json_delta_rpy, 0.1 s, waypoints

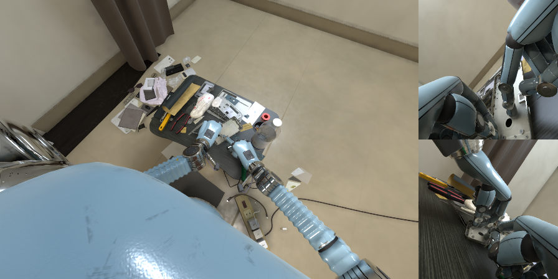R 504 43 273, 4 23 -97, 60 77 21, 0, tips 34 119 86, 32 166 127, 6 63 69, -9 58 62, -21 58 56. L 535 156 295, 15 20 -97, -99 -3 -16, 0, tips 17 -80 126, 20 -93 127, 6 -70 75, -9 -63 64, -21 -62 56. Camera 275 28 925, 31 19 -93, 52 -86 0

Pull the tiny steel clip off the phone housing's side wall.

{"right": {"position": {"x": -3.0, "y": -4.7, "z": -15.2}, "rotation": {"roll": -3.1, "pitch": 1.9, "yaw": -0.3}, "thumb": {"thumb_x": -0.2, "thumb_y": -0.2, "thumb_z": 0.6}, "index": {"index_x": -3.4, "index_y": -17.8, "index_z": 8.3}, "middle": {"middle_x": 0.0, "middle_y": 0.0, "middle_z": -0.1}, "ring": {"ring_x": -0.4, "ring_y": -0.1, "ring_z": 0.8}, "little": {"little_x": 0.7, "little_y": 0.1, "little_z": -0.4}}, "left": {"position": {"x": 0.4, "y": -0.1, "z": -4.2}, "rotation": {"roll": 0.0, "pitch": 0.2, "yaw": 0.0}, "thumb": {"thumb_x": -0.4, "thumb_y": -3.9, "thumb_z": -1.3}, "index": {"index_x": 0.0, "index_y": 1.8, "index_z": -0.1}, "middle": {"middle_x": 2.0, "middle_y": 2.0, "middle_z": -2.0}, "ring": {"ring_x": -0.5, "ring_y": -0.2, "ring_z": -0.6}, "little": {"little_x": 0.8, "little_y": 0.1, "little_z": 0.1}}}
